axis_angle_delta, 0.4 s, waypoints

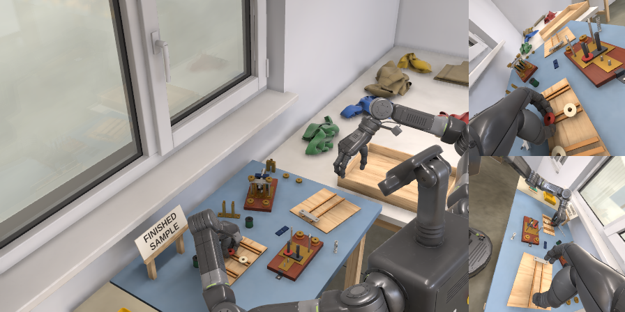R 448 -266 190, 0 0 -100, 26 96 0, 69, tips 15 5 125, 24 88 125, 6 89 125, -10 40 66, -22 39 59. L 572 170 30, 1 -3 -100, -31 95 -4, 20, tips 15 -28 124, 24 -64 125, 6 -64 125, -9 -41 57, -21 -41 52. Base. Camera -361 931 1167, 64 -54 -54, -67 -75 -4

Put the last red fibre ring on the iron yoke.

right position: 0.0 -0.1 0.0; rotation: -0.14 -0.12 -0.98 0.3; gripper: 6.9; thumb: 0.0 0.0 0.0; index: 0.0 0.0 0.0; middle: 0.0 0.0 0.0; ring: 0.0 0.0 0.0; little: 0.1 0.0 -0.1
left position: -2.0 -2.2 4.0; rotation: 0.01 0.00 -1.00 8.3; gripper: 0.5; thumb: 0.0 -0.9 -0.2; index: -0.1 0.4 -0.1; middle: 0.0 0.6 -0.3; ring: 0.0 0.0 -0.1; little: 0.0 0.0 0.0
